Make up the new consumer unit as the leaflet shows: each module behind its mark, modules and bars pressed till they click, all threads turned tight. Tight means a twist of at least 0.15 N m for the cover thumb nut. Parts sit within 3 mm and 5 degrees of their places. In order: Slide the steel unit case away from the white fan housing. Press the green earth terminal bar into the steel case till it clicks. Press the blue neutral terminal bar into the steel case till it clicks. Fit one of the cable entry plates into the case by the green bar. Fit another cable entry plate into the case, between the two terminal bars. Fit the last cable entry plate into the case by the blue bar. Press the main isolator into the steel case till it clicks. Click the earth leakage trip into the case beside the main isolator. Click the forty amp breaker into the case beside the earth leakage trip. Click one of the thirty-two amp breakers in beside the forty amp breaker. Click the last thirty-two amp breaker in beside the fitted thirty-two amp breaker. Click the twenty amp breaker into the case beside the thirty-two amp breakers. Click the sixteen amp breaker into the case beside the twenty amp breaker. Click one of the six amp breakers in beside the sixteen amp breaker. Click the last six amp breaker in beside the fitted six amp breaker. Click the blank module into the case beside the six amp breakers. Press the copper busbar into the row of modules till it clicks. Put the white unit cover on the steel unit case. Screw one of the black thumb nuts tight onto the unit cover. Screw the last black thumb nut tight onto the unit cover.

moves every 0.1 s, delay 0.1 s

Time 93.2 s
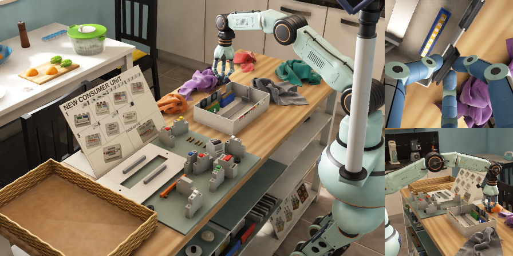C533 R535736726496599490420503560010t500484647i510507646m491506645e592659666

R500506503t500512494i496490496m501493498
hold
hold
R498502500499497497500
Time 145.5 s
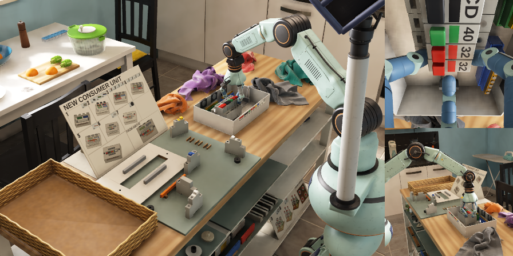C533 R548748699508599510461493592039t500469646i527518645m484510643e585644630

hold
hold
hold
R500504500t500505499i493493498
R500496500t500502500i497497500
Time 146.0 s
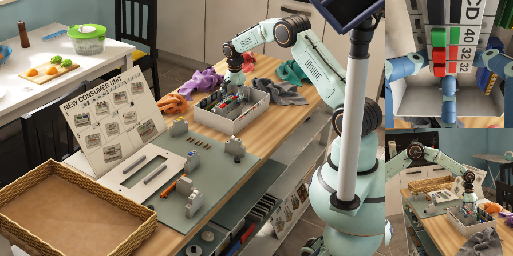C533 R548748699508599510461494592038t500470645i526520645m484510643e585644630

R500482500501501499500t500499500i501500500m499501500
R496469498501502500500t500497499i502501499m497502500
R481469486501508502500t500496499i504502499m495503500
R465479475501514504500t500495500i504500500m488507502
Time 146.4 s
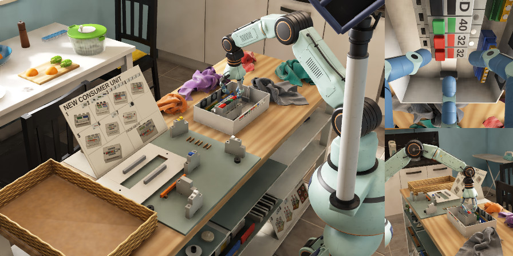C533 R545738697508599511466492594044t500467645i528521645m481511643e586640626

R454491468501517505500t500496501i504499501m488507503
R450497465501518506500m490505503
R450500464501519506500i502499501m494503502
R449500464500519506500t500499501
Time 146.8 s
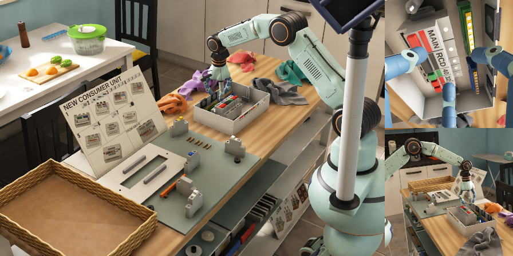C533 R523736682503599512493489599058t500463646i532520646m469518646e578639618

R449501463500519506500
R450501464500519506500
R450501464500519507500
R450501465499519507500
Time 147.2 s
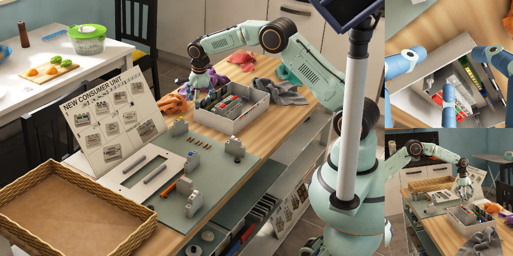C533 R500736666497599512523489597059t500462647i533519646m468519647e568643612

R456503469499516506500
R463506474499513505500
R477509483500509504500
R490509492500504502500
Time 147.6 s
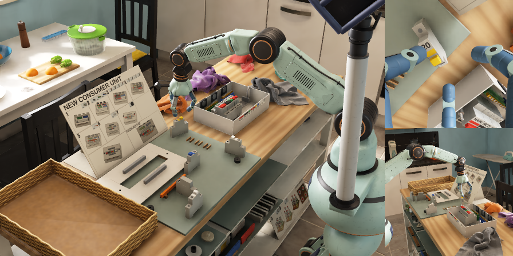C533 R484738655493599512543492590059t500462647i533519646m468519647e561650607

R497505497
R499502500
hold
hold
R500504500500501500500
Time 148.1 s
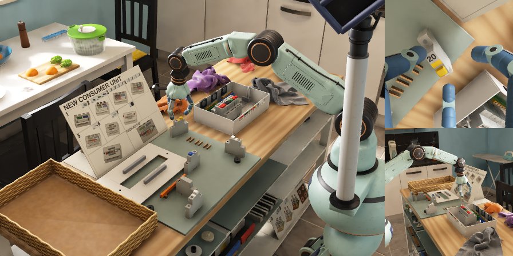C533 R483740654492599512544493589059t500462647i533519646m468519647e560651607

R500508500
R500514500
R501519501t500506500i495497500m505497500
R501517500t500512500i490494500m510494500
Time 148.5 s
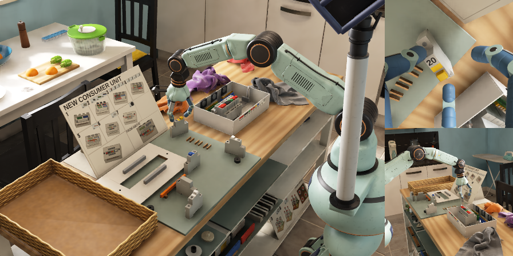C533 R483744654493599512545493589059t500462647i533519646m468519647e559653608

R500511500t500512500i490494500m510494500
R500506500t500501499m501499499
Rt500503498i499499499m504494498
Rt500507497i496498497m509491496
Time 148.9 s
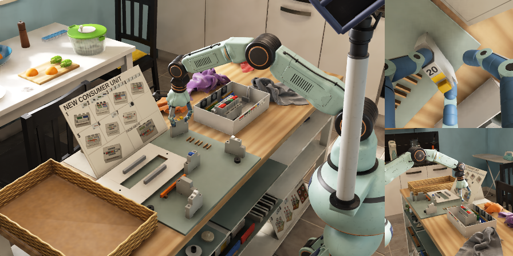C533 R483748654493599512545493589045t500468647i523513646m472519647e559654608

Rt500510497i494496496m511490495
R500500500
R500495500i497498499m510489496
R500488500m509488496
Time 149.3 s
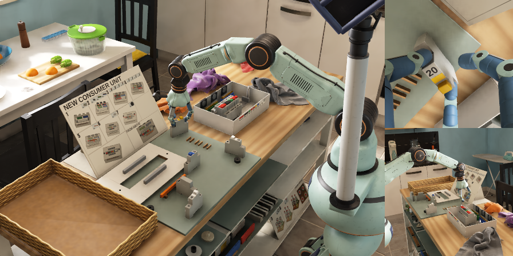C533 R483748654493599512545493589039t500469646i517510643m474519646e559654608

R501476501m508488496
R503465502499501500500
R508457506499505500500
R516457512499509499500
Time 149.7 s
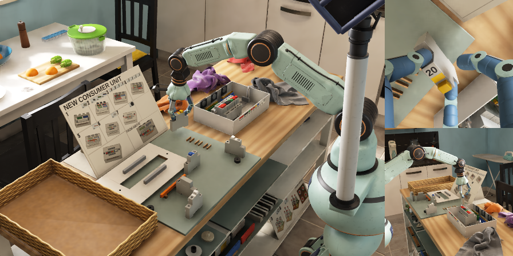C533 R484736655492599512546493588039t500469646i517510643m474518646e562648607

R527463521499515499500
R538474528499520499500m507487496
R545486533499524499500
R549494536499526499500
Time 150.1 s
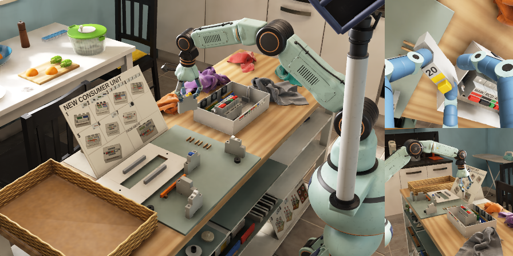C533 R498722665496599512567494574039t500469646i517509643m474518646e571639610

R550498538500527500500
R550500538500527499500
R550500537500527499500
R550500537501527499500
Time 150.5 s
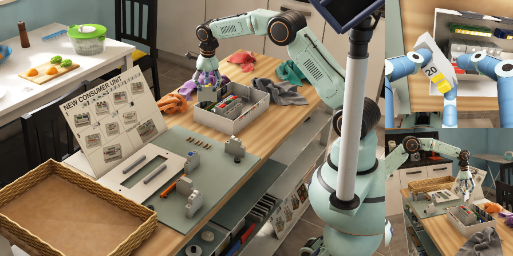C533 R521722681501599511591494541039t500469647i517509643m474518646e581635617

R550500537501527499500
R548500536501526499500
R543503532502523499500
R536506527502520499500
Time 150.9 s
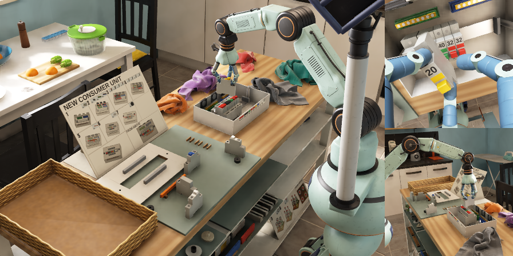C533 R543722697506599511600494501039t500469647i517509643m474518646e588635624

R524508517501513499500
R511508508501506500500m507487496
R503505502
hold
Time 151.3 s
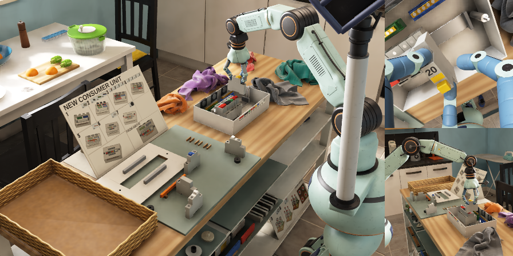C533 R552725704508599511599493484039t500468647i517509643m473517646e590636627

hold
R499502500
R499507500
R499514500
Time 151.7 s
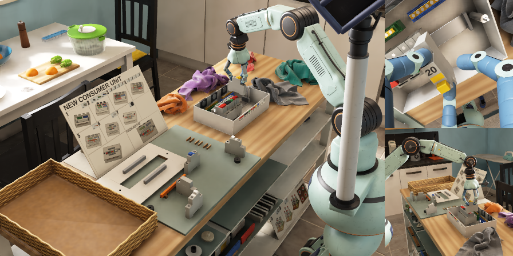C533 R551726704508599512599493485039t500468647i517509643m473517646e590637627

R499520499
R499524499
R499525499
R499522499500500501500
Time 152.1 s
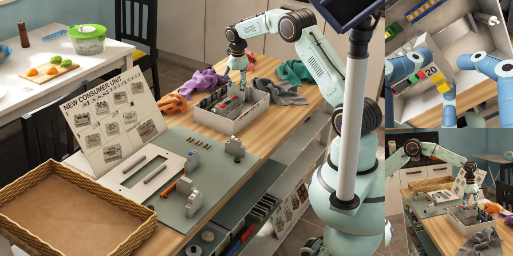C533 R551735703509599511599493485039t500468647i517509643m473517646e588640629

R500519499
R500517499
R500516500
R500513500
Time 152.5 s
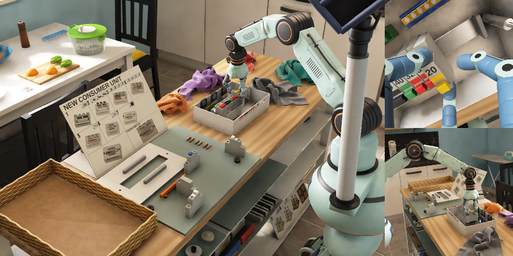C533 R551744703508599511599494485039t500468647i517509643m473517646e587643631

R500510499
R500508499
R501510499
R501512499
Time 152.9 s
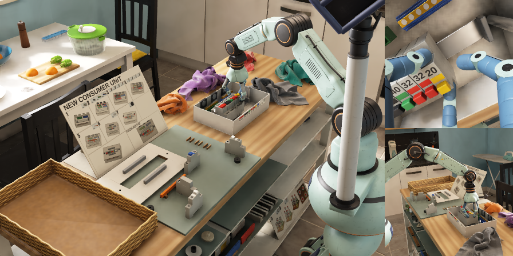C533 R551747703507599512599494485039t500469646i517509643m473517646e587644631

R501512499
R501510499
R501511499m510492497
hold
hold
